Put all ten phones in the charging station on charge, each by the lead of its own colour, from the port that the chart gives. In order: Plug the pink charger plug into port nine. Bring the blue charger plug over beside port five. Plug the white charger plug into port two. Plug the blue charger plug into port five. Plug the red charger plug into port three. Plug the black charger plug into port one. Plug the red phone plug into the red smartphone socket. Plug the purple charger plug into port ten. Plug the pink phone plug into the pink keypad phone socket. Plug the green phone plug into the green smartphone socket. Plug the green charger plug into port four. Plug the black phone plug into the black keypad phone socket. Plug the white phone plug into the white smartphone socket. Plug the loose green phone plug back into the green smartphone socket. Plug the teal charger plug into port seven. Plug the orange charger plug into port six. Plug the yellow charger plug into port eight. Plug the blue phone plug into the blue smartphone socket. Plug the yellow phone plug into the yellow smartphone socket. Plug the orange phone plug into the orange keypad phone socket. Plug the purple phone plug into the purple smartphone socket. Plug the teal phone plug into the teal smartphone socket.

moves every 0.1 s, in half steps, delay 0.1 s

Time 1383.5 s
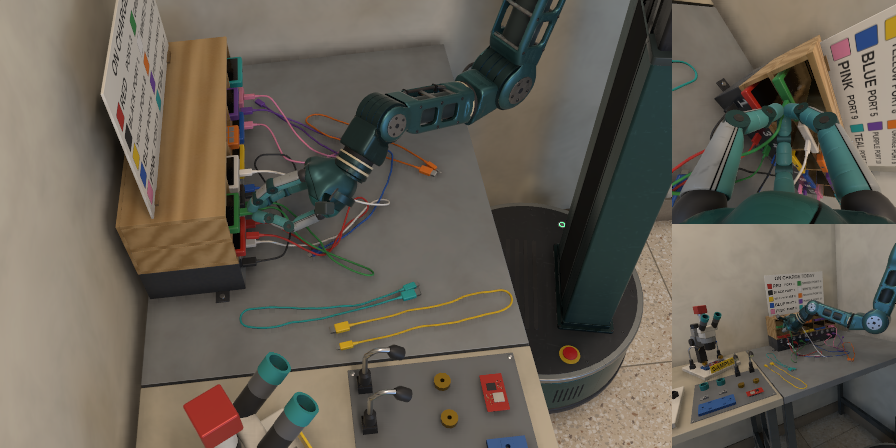C552 R456731436405530488473448581002t500491653i507504653m492505652e558720495

hold
Rt500502500i500500499
hold
Rt500498500i503502500m498501501
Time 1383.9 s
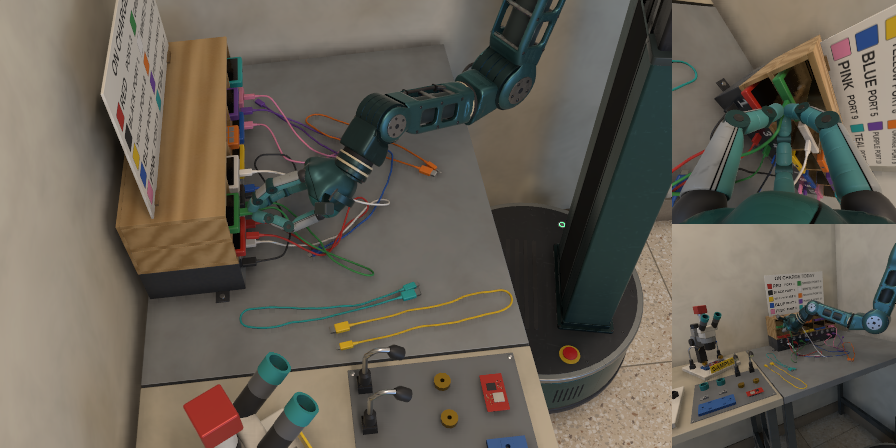C552 R456732436405530488473448581002t500490653i508504652m492505652e558720495

R488498499t500491499i508505500m492504501
R492500500t500488499i510506500m489506501
R499502502t500488499i507504500m489506501
R507502504t500495500m495503501
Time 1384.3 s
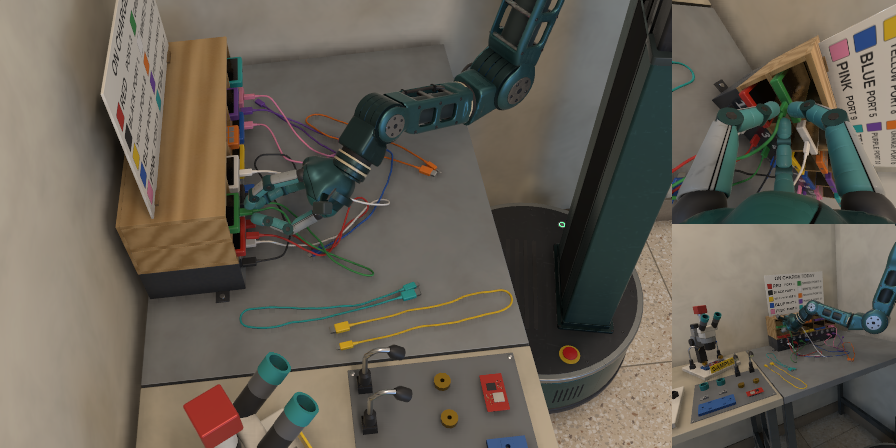C552 R455732436405529488474448581024t500479652i516509652m482510652e558720495

R510500503t500501500m501500500
R508500500
R512500501
R520498502
